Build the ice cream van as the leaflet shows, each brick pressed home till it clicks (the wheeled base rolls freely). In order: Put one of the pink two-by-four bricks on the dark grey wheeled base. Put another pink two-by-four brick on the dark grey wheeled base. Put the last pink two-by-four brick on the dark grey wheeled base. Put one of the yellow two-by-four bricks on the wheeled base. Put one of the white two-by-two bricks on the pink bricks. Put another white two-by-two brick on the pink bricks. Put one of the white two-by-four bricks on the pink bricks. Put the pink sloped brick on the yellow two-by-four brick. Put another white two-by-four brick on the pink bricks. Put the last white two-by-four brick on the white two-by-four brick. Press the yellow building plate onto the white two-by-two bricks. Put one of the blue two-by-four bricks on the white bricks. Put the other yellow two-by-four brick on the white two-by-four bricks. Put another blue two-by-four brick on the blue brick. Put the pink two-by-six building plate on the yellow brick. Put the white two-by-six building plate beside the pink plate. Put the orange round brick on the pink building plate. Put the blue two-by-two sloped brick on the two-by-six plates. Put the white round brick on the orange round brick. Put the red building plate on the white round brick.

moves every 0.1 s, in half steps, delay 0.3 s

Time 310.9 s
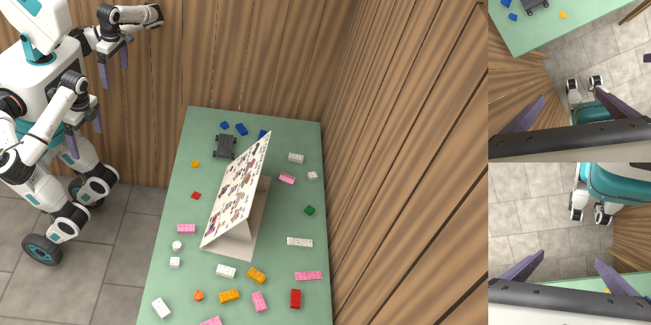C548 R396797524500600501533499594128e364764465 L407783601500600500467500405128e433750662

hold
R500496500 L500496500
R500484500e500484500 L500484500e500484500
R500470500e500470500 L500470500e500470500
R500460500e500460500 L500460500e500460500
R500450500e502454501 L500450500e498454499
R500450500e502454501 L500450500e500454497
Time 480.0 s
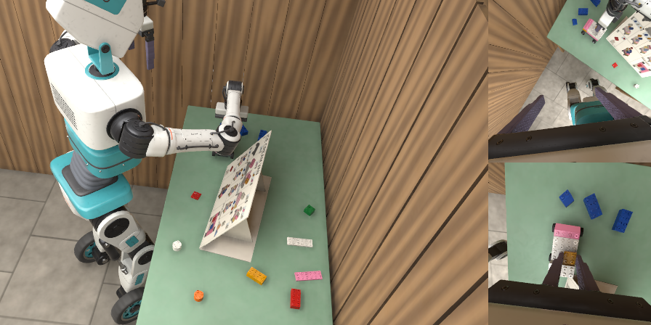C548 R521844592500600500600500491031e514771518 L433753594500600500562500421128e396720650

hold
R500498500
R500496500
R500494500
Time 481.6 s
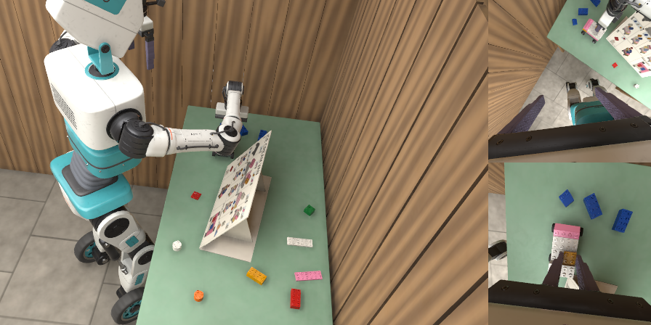C548 R521844592500600500600500491031e514771518 L433753594500600500562500421128e396720650

R501530496
R500528494
R500518494
R500510494
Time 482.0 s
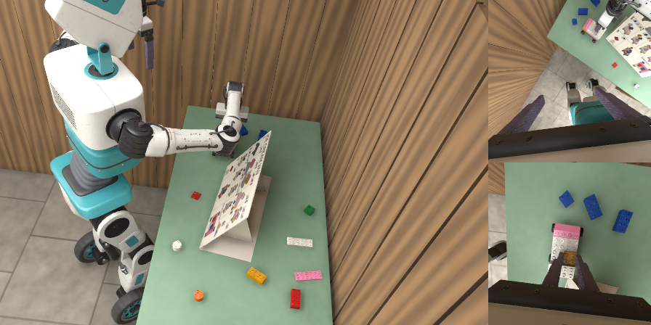C548 R521845593500600501600501491031e513772518 L433752594500600500562500421128e396720650

R500506494
hold
hold
hold
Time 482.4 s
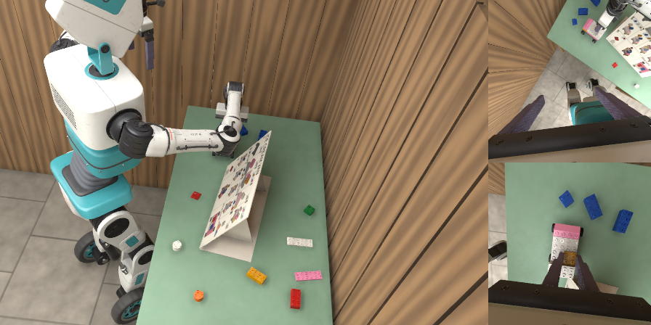C548 R521845592499600500600501491031e513772518 L433753594500600500562500421128e396720650

hold
R500506500500500497515
R500506500500500497509
hold
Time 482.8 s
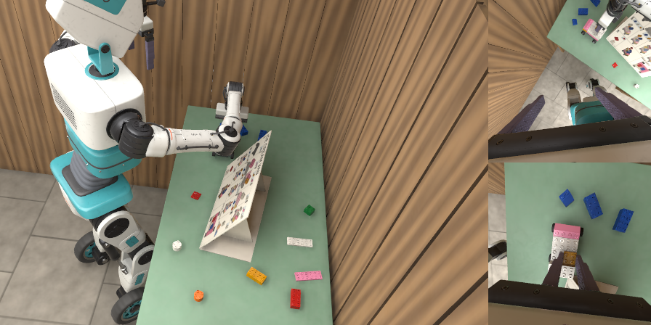C548 R521845592499600500600501491031e514772518 L433752594500600500562500421128e396720650

hold
hold
hold
R501504498
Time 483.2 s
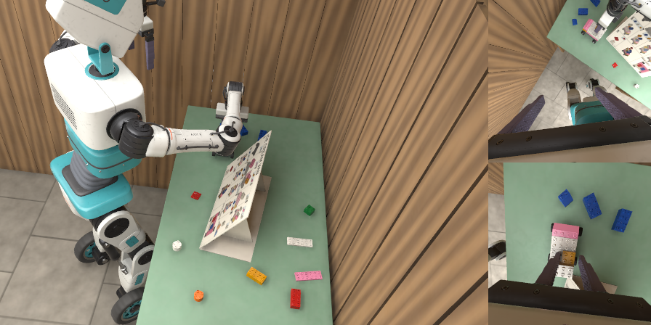C548 R521845592500600500600500491040e514772518 L433753594500600500562500421128e396720650

R501492498
R501482498
R502480501500500500500
R500486500
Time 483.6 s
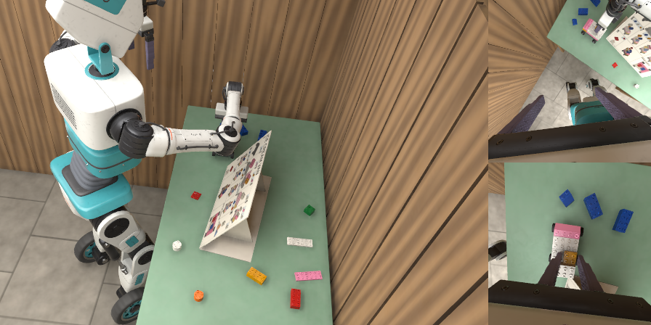C548 R521845592500600500600500491040e514772518 L433753594500600500562500421128e396720650

hold
hold
R502500501500500500460
hold
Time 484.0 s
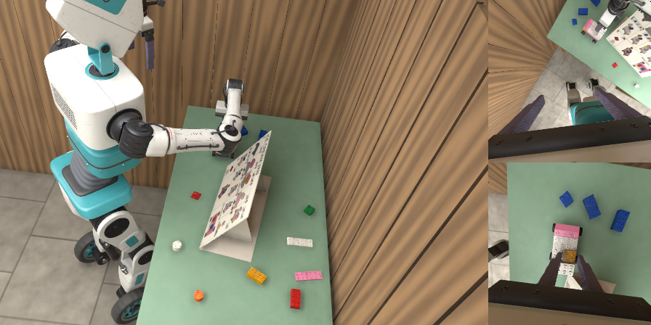C548 R521841592500600500600500491040e514770517 L433753594500600500562500421128e396720650

hold
hold
hold
hold
hold
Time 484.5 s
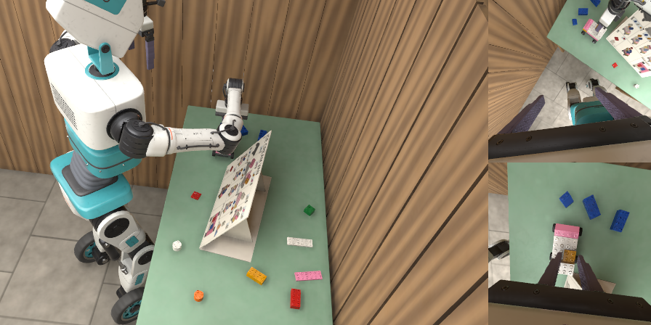C548 R521841592500600500600500491034e514770518 L433753594500600500562500421128e396720650

R500504500
R500510500
R498518499
R498524499
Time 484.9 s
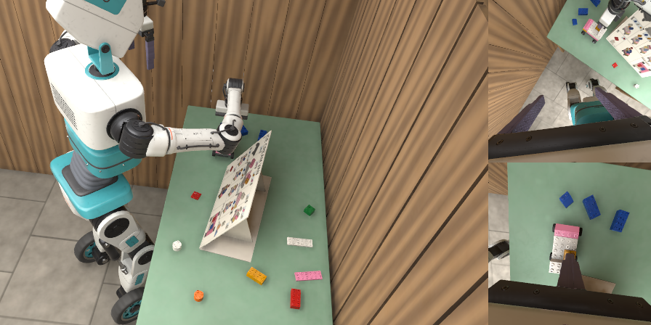C548 R521841592500600500600500491000e514770518 L433753594500600500562500421128e396720650

R498528499
R500536497
R500540494
hold
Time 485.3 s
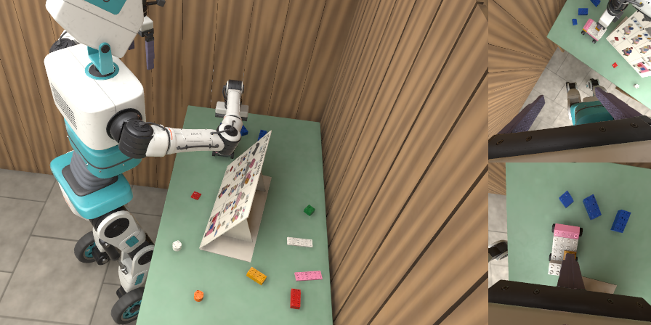C548 R521843592500600500600500491000e514771518 L433752594500600500562500421128e396720650

R499528489
R499510489
R498504493
hold
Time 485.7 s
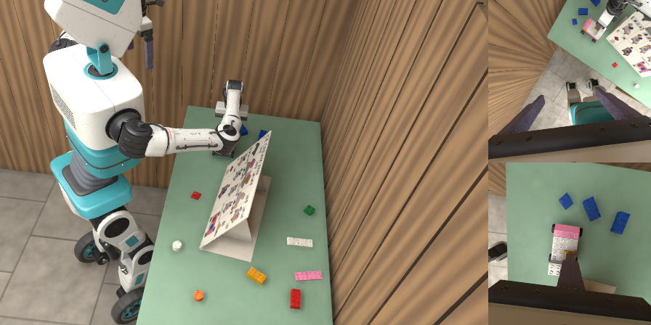C548 R521843593501600501600499491000e513771518 L432752594501600500562500421128e396720650

hold
hold
hold
R498482499
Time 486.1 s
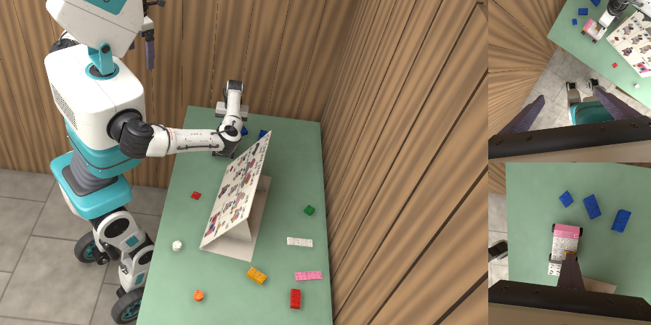C548 R521843592500600500600500491000e514771518 L433753594500600500562500421128e396720650

R498460499
R503438500
R500430500
R499444502
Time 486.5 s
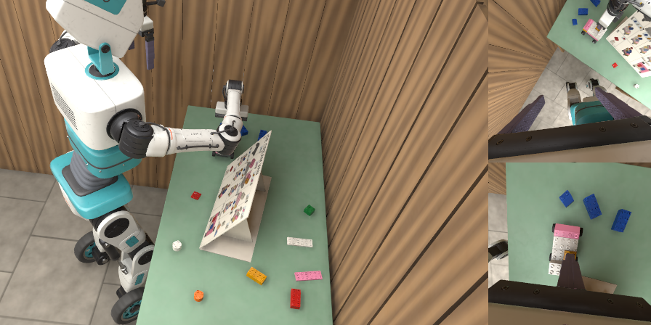C548 R521842592500600500600500491000e514770517 L433753594500600500562500421128e396720650

R500464500
R500482500
hold
R500500500
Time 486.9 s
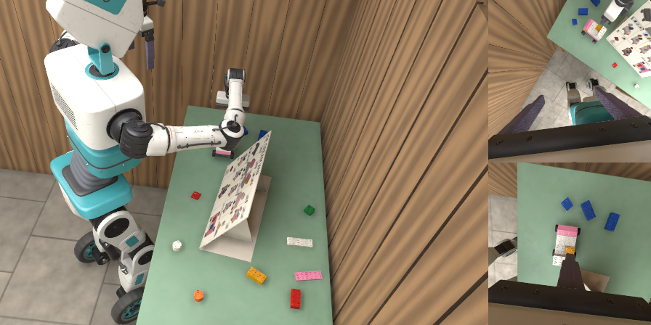C548 R521829592500600500600500491000e516764517 L433752594500600500562500421128e396720650

hold
B500500501
B500500510
B500500527
R499500502 B500500545
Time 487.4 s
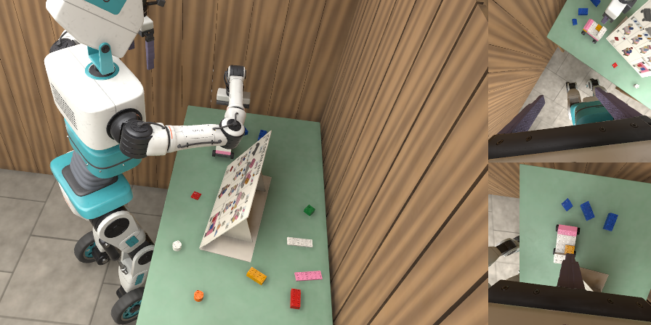C548 R521826592500600500600500491000e516763517 L433753594500600500562500421128e396720650

R497500503 B500500555
L497500500 B500500557
B500500551
R500500500 L500500500 B500500537
